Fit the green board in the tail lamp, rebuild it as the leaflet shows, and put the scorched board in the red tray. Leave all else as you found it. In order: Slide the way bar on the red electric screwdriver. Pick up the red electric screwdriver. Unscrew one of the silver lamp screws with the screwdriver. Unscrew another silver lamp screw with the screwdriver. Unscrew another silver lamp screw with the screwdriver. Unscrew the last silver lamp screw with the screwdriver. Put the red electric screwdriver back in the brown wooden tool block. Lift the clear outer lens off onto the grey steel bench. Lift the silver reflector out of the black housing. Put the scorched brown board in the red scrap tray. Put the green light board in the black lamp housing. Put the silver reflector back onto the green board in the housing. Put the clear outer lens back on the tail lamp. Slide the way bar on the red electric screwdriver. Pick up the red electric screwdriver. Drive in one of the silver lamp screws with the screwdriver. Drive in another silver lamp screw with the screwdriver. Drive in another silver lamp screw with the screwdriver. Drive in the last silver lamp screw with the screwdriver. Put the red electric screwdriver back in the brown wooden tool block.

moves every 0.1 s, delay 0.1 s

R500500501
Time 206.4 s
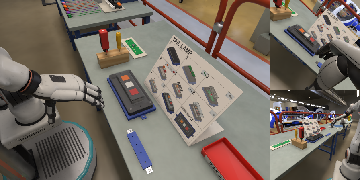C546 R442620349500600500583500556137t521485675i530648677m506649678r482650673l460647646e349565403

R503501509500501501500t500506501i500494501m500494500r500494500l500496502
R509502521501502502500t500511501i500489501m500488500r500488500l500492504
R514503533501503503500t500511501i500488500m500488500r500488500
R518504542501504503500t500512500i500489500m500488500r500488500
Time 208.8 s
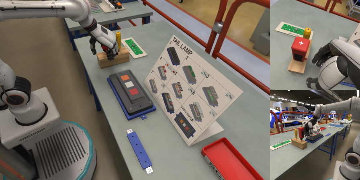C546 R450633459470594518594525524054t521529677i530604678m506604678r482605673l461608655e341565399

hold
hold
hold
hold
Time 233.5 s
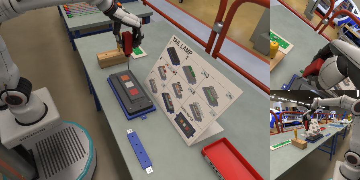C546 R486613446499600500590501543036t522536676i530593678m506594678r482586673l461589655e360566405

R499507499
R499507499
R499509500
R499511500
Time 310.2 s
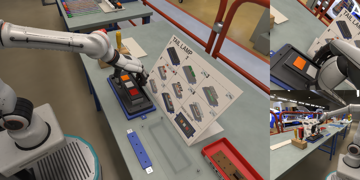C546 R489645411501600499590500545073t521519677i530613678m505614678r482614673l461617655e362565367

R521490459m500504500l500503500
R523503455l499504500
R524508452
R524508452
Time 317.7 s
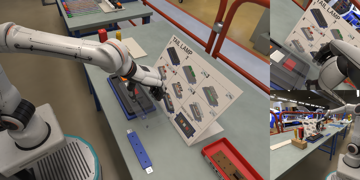C546 R503637384500600499589500545065t521522676i529608678m506608678r482608673l461605655e375566367

R475499548
R475500548
R477501544500500500500
R483506531
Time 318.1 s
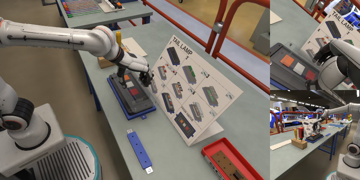C546 R492638404500600499589500545065t521522676i529608678m506608678r482608673l461605655e365565368

R489510519
R495507508
hold
hold
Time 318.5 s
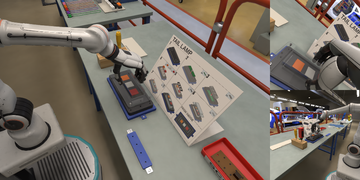C546 R488641412500600499589500545065t521522676i529608678m506608678r482608673l461605655e362565367

hold
hold
hold
R500499499
hold
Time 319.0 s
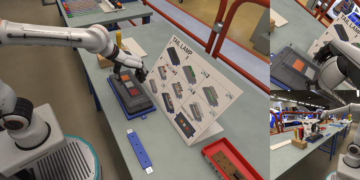C546 R488641412500600499589500545065t521522676i529608678m506608678r482608673l461605655e362565367

R500499499
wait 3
R500500500
R500503500
R499506500
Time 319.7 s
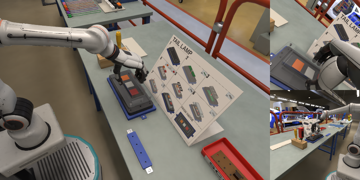C546 R488641412500600499589500545065t521522676i529608678m506608678r482608673l461605655e362565367

R499509500
R499512500
R500513500
R500508499
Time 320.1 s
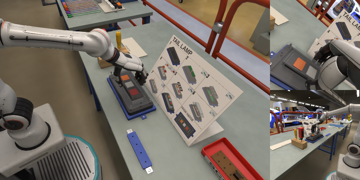C546 R488646412500600499589500545065t521522676i529608678m506608678r482608673l461605655e363565367

hold
hold
R499498500
hold
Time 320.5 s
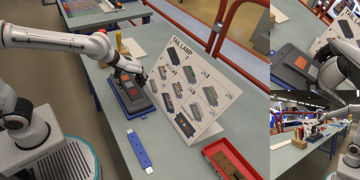C546 R488648412500600499589500545065t521522676i529608678m506608678r482608673l461605655e363565367

hold
R500499500500501499500
hold
hold
R499500500
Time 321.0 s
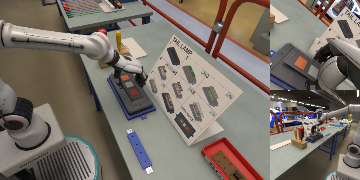C546 R488648412501600499590499544065t521522676i529608678m506608678r482608673l461605655e363565367

R499501500
R500501499
R500500499
hold
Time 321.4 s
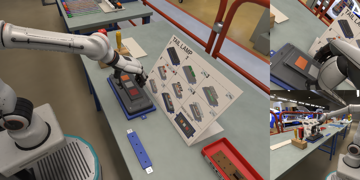C546 R488649412501600499590499544065t521522676i529608678m506608678r482608673l461605655e363565367

hold
R499501500
R499503500
R500504500
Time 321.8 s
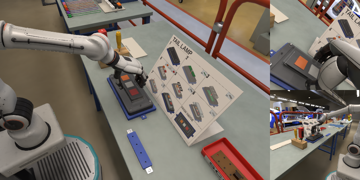C546 R488649412501600499590499544065t521522676i529608678m506608678r482608673l461605655e363565367

R500504500
hold
Rt500521497i501489498r499497499
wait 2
R499501499t500511499i500494499m500496499r500498500
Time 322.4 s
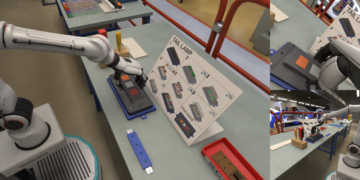C546 R488651412501600499590500544065t521522676i530608678m506608678r481608673l461605655e363565367

R499501499501499500500t499500500i499500500m500499500r501500500
Rt500499500i500501500m500501500r501501500l500501500
R499501500500500500500t500498500i500501500m500502500r500502500l500502500
Rt500498500i500502500m500503500r500503500l500503500
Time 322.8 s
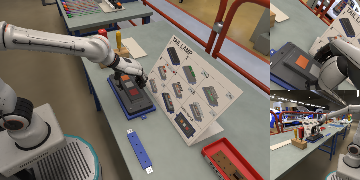C546 R488651412501600500590499545068t521520676i530610678m506609678r482609673l461606655e363565367

Rt500498500i500503500m500503500r500503500l500504500
R500499499t500493500i500509500m500508500r500509500l501509500
Rt500493500m500509500r500510500l500515500
Rt500495500
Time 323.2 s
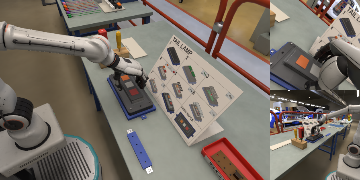C546 R488651412501600500590499544080t521516676i530617678m506616678r482616673l461614655e363565367

hold
hold
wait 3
R500493500
R500486500
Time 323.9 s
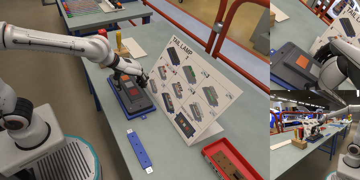C546 R488651412501600500590499544086t521513676i530619678m506621678r482621673l461623655e363565367

R500480499
R499477503499500500500t500501500m500499499r500499500l500499500
R498475521496499500500
R496476540494498500500m500499500
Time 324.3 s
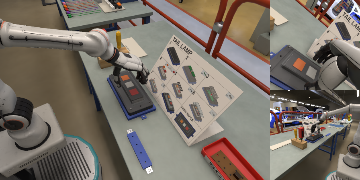C546 R488643412501600499590499544086t521513676i530619678m506620678r482621673l461623655e362565367

R494476549492497500500
R494476550492497499500
R494475550493498499500
R494475550493498499500
